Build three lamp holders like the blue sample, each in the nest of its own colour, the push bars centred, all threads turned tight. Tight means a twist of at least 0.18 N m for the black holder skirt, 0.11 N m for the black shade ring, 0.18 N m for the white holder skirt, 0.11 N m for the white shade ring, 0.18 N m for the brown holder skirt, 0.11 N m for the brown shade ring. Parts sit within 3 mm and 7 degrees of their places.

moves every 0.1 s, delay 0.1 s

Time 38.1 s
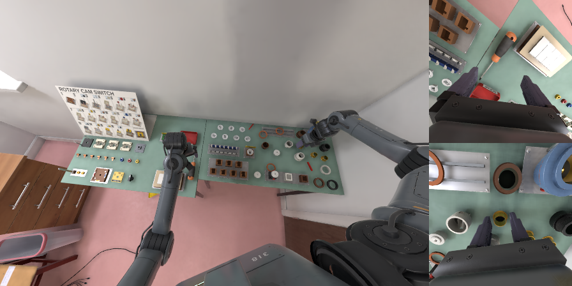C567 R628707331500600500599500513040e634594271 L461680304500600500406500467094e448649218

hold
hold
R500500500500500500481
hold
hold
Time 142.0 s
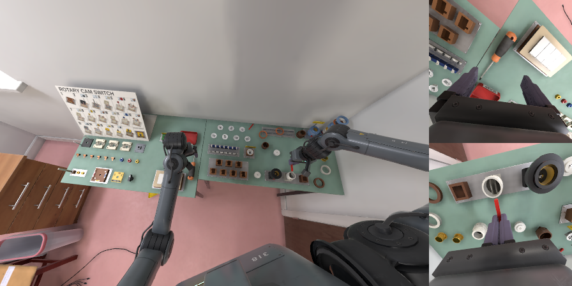C567 R601687299500600500401500512006e645570262 L463677305500600500405500468094e450646219

R492501463
R492502463
R494503472
R496505483
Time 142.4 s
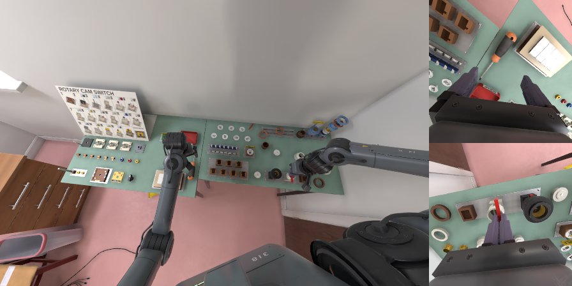C567 R596691283500600500401500511006e643568260 L461679303500600500406500467094e448649218

R497507492
R499507497
R499506499
R499505499
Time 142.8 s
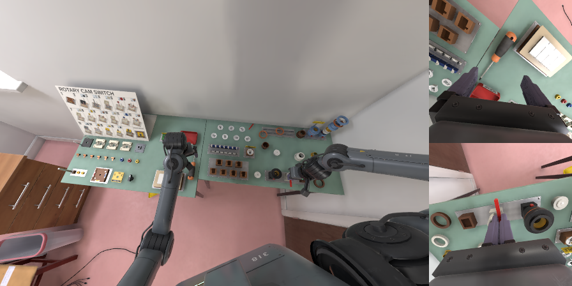C567 R595693281500600500401500511006e643570260 L461679304500600500406500467094e448649218

hold
R500501500
hold
hold
hold
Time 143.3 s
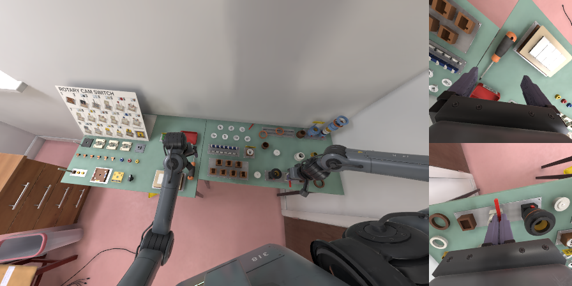C567 R597691282500600500401500512006e646568260 L463677305500600500405500468094e450646219

R501492504
R502484509
R504486519
R507493528
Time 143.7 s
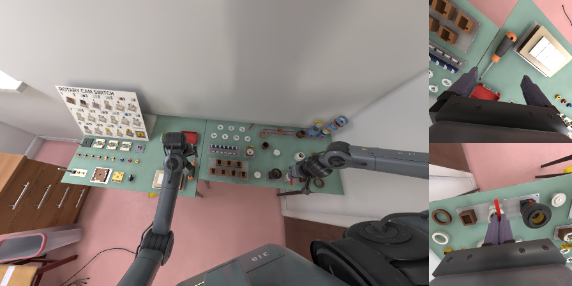C567 R596689285500600500401500511006e643568260 L461679304500600500406500467094e448649218

R508498534
R509502535
R507510528
R505519519
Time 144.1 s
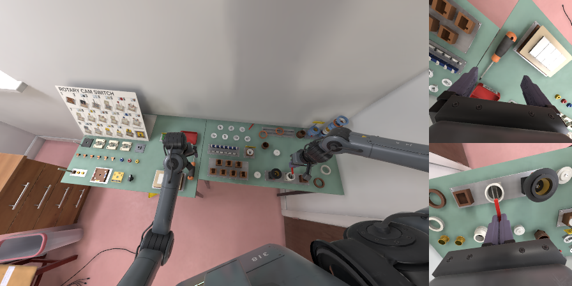C567 R602688300500600500401500512006e645571262 L463677305500600500405500468094e450646219

R502523509
R501521502
R500513500
hold
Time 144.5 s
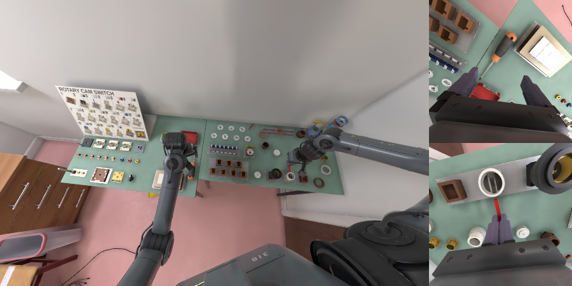C567 R600699302500600500401500511006e641580263 L461679303500600500406500467094e448649218

hold
hold
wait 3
R500500496
R500500493
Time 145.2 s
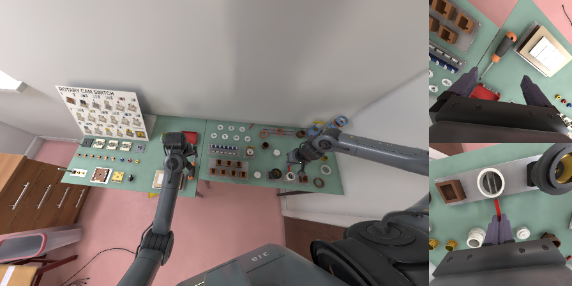C567 R600699302500600500401500511006e641581263 L461679304500600500406500467094e448649218

R499500491
R499500491
R499500491
R499500489
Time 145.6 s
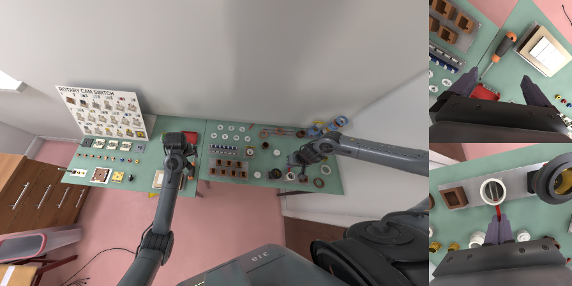C567 R600699298500600500401500511006e642579262 L461679304500600500406500467094e448649218

R499500487
R498500487
R499500492
hold
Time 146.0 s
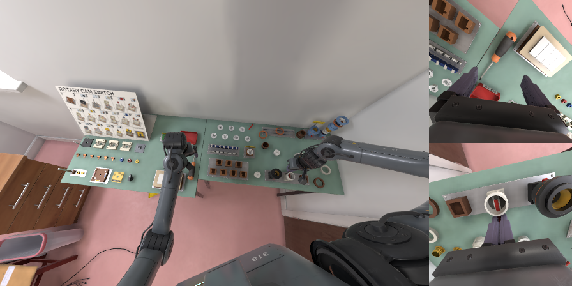C567 R599699292500600500401500511006e642577262 L461679303500600500406500467094e448649218

hold
hold
R500500500500500500510
R500500500500500500507
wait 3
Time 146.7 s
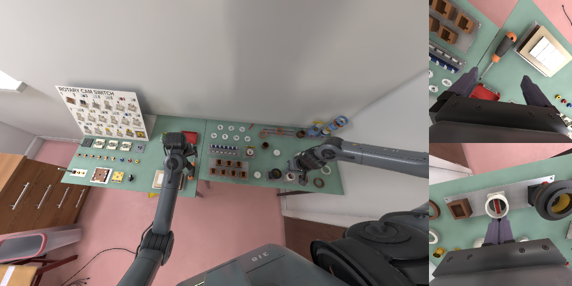C567 R599699292500600500401500511010e642577262 L461679304500600500406500467094e448649218

hold
R500500505
R501500514
R504501517
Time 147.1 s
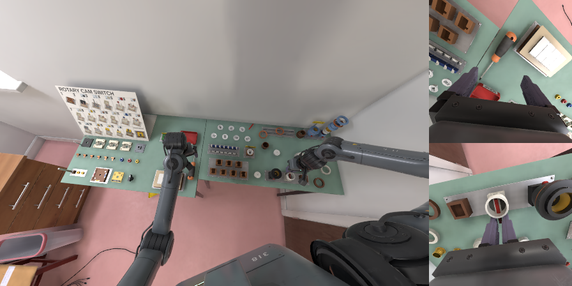C567 R599699294500600500401500511013e642578262 L461679303500600500406500467094e448649218

R507502512
R508502503
R506501496
R503501491
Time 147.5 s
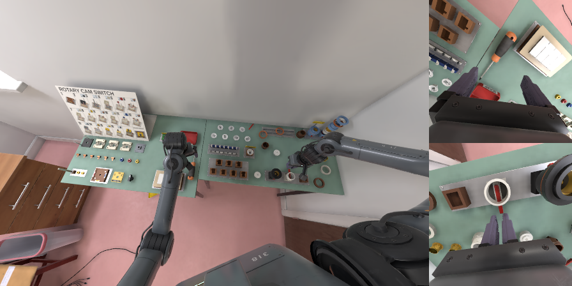C567 R605697298500600500401500512013e644575262 L463677305500600500405500468094e450646219

R499500488
R499500490
hold
hold
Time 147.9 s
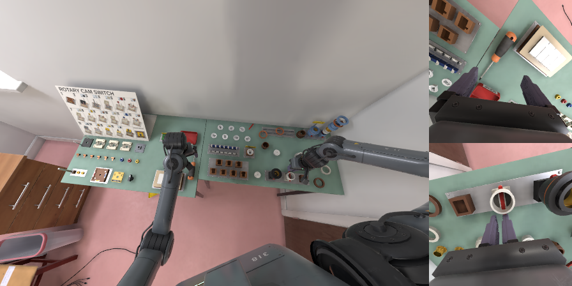C567 R602700293500600500401500511013e642576261 L461679303500600500406500467094e448649218

hold
R500500502
R500500503
R500500503
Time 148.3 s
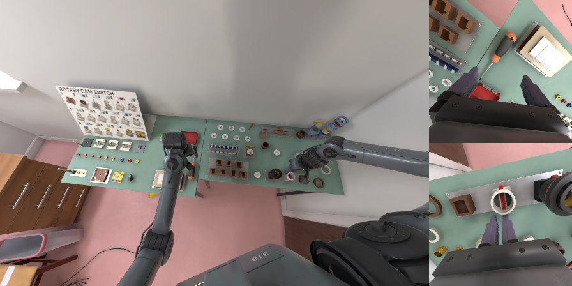C567 R602700294500600500401500511013e642576262 L461679304500600500406500467094e448649218

hold
R500500500
hold
R500498500500499500536
R500489500
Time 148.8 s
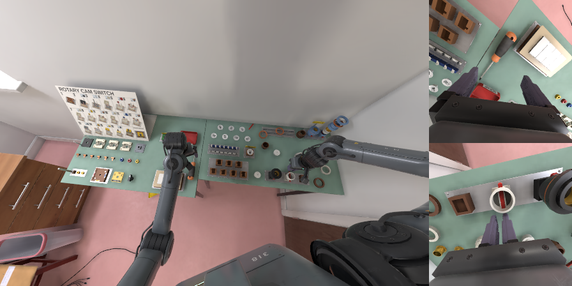C567 R602700294500600500401500511013e642576262 L461679304500600500406500467094e448649218

R499481503500497500500
R495483512500487500500
R489491522500475500500
R482501532500464500500
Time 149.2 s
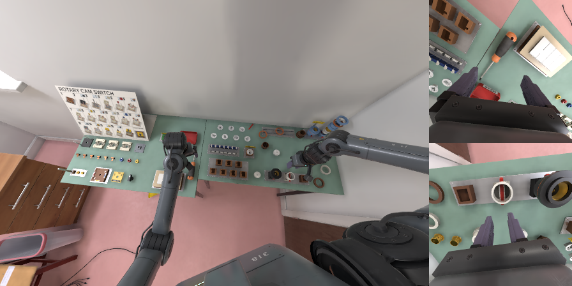C567 R600693300500600500400500490047e642575262 L461679304500600500406500467094e448649218

R479508539500456500500e486537518
R480509539500456500500e483535520
R482509535500460500500e482529520
R488512523500471500500
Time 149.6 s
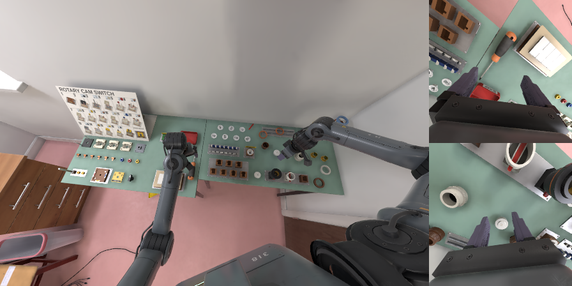C567 R594695317500600500426499433049e638588271 L463677305500600500405500468094e450647219

R493512514500484500500
R497508505500493499500
hold
R501500500
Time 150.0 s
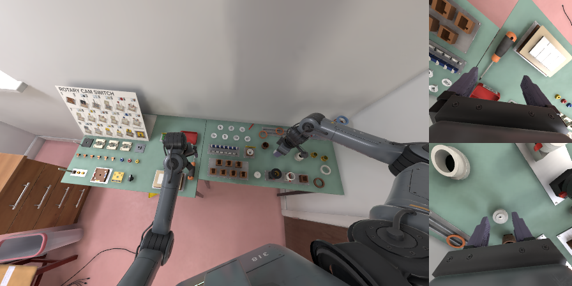C567 R589701319500600500437500422049e632594273 L461679304500600500406500467094e448649218

hold
hold
hold
R500504500
R500508500
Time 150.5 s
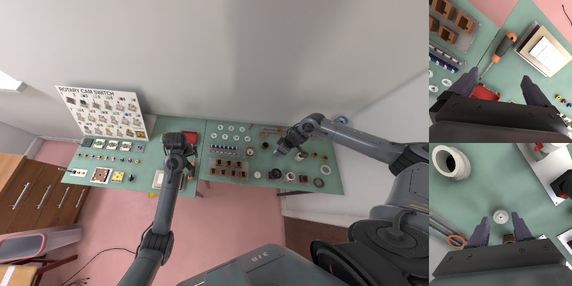C567 R592698320500600500437500423049e635592273 L463677305500600500405500468094e450646219

R499510500
R500510501
hold
hold
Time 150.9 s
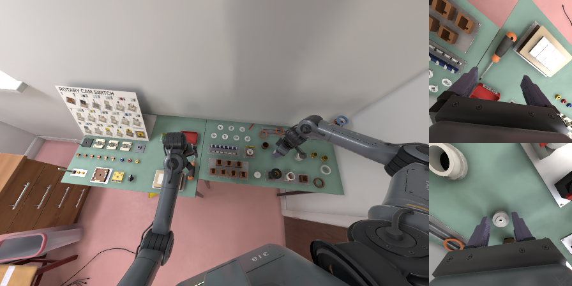C567 R589705320500600500437500422049e631597273 L461679304500600500406500467094e448649218

R500500500
R500500500500500500480
hold
hold
hold
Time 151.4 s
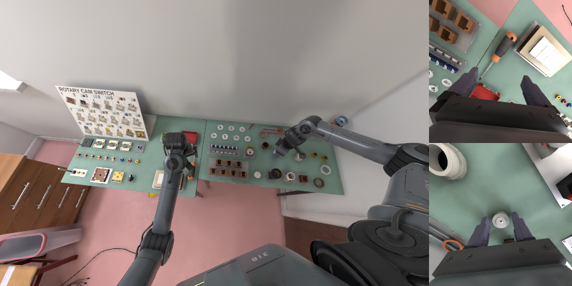C567 R589705320500600500437500422035e631597273 L461679304500600500406500467094e448649218

hold
hold
R500500500500500500492
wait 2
R500490500
R500479500
R501470500
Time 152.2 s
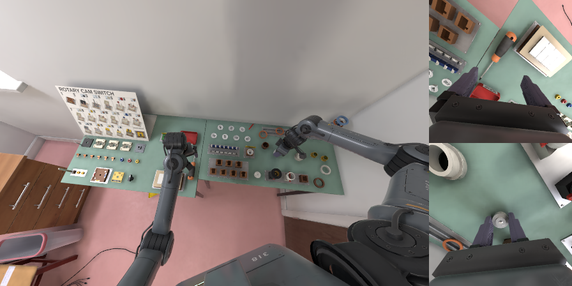C567 R589702320500600500437500422034e633594273 L461679303500600500406500467094e448649218

R501468497500499501500
R502474489500495501500
R505482479500491500500
R508490468500487500500
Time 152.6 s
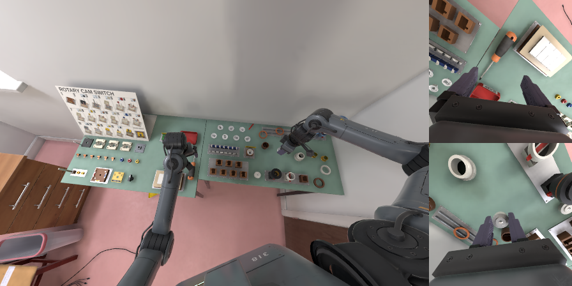C567 R593687317500600500441500420034e640583269 L463677305500600500405500468094e450646219

R510496459499484500500
R510498455500481500500
R510497454500480500500
R510497457500482500500
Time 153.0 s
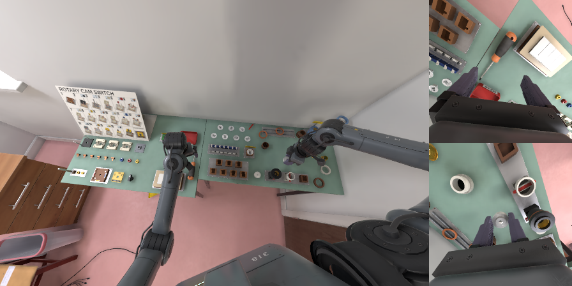C567 R594687298500600500464500407034e643572261 L461679304500600500406500467094e448649218

R509498463500485500500
R506503475499490501500
R504508486499494501500
R502506494500497500500
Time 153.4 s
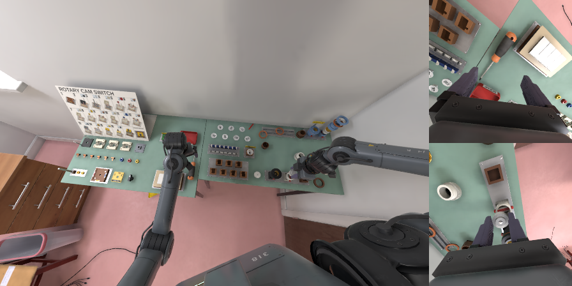C567 R598688284499600500483500401034e644565258 L461680303500600500406500467094e448649218

R500502498
hold
hold
hold
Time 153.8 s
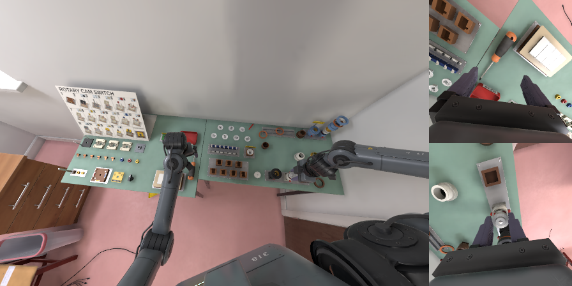C567 R598689283500600500485500401034e644565258 L461679304500600500406500467094e448649218

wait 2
R501503500
R501506500
R501507500
R500507500
hold
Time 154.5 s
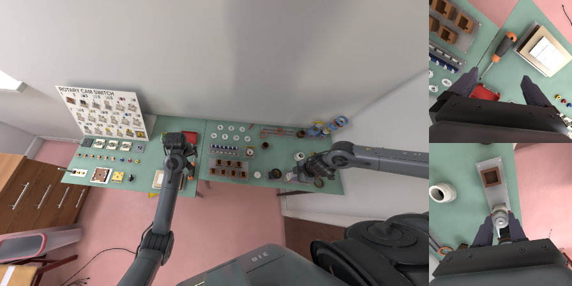C567 R598691283500600500485500401034e644567259 L461679304500600500406500467094e448649218

hold
hold
R500504500
R500508500500500500510
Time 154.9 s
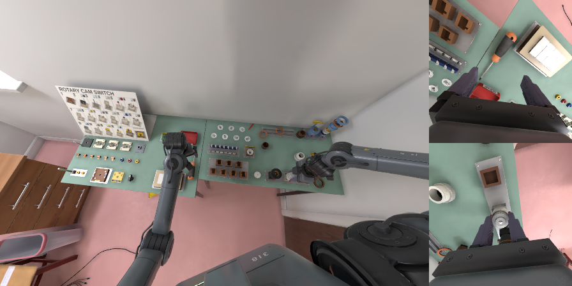C567 R598692283500600500485500401034e644568259 L461679304500600500406500467094e448649218

R500506500
hold
hold
R500500500
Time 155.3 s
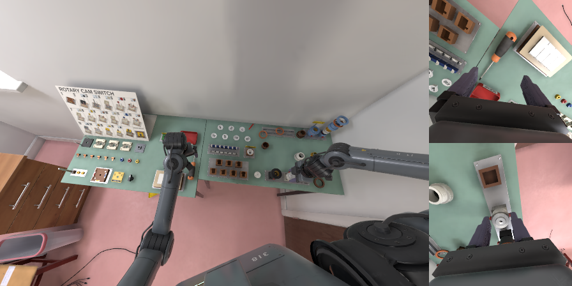C567 R598694283500600500485500401044e644569259 L461679304500600500406500467094e448649218

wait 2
R501490500
R503482502500497500495
R511484508500487500500
R519491514500477500500
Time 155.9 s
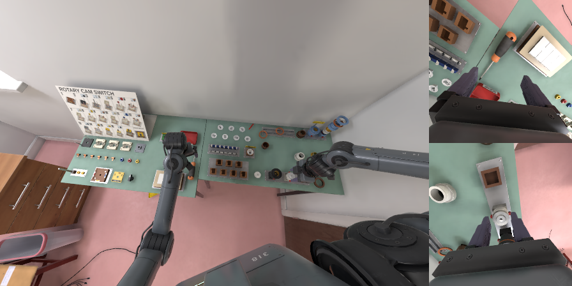C567 R599690284500600500486500401044e644566258 L461679304500600500406500467094e448649218

R527499520500466500500
R533506524500458500500
R537509526500454500500
R538510527501452500500
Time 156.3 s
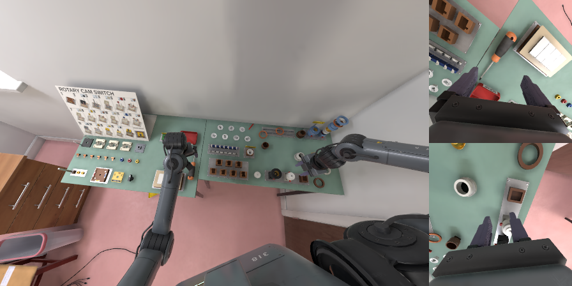C567 R612690293500600500542500409039e644563258 L461679304500600500406500467094e448649218

R539510527501451500500
R539509527500451500500
R539509528500451500500
R538509527501452500500
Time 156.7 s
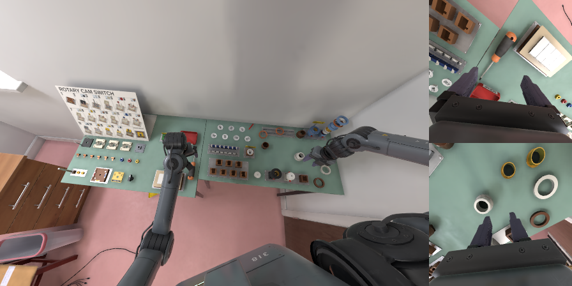C567 R630694305499600500592500462039e643568260 L461679304500600500406500467094e448649218

R534509523501457499500
R528508520500464499500
R518510514500475500500
R510512508501485500500
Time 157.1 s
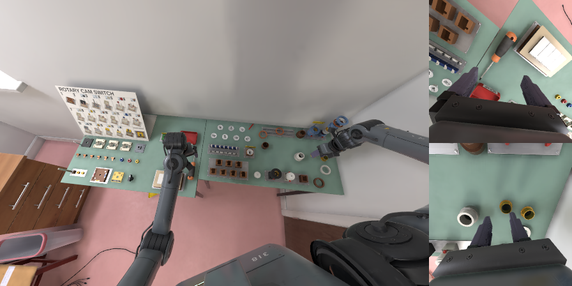C567 R646695316500600500598500520039e644574263 L463677305500600500405500468094e450646219

R505508503500493499500
hold
hold
R500500499
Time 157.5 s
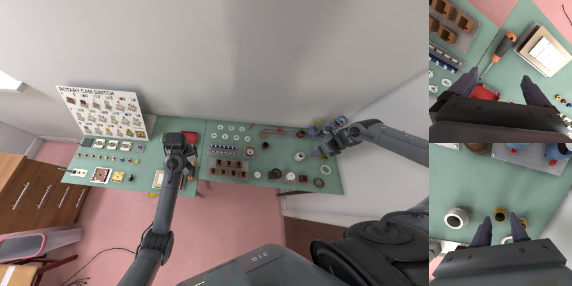C567 R645701317500600500596500530039e641579263 L461679304500600500406500467094e448649218

hold
hold
hold
R499506500
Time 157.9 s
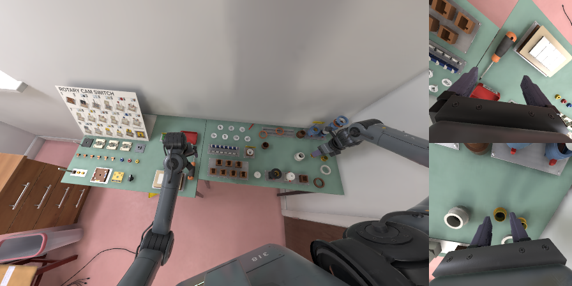C567 R645701316500600500596500529039e641579263 L461679304500600500406500467094e448649218

R499512500
R498515500
R500514500501500500500
R500509500
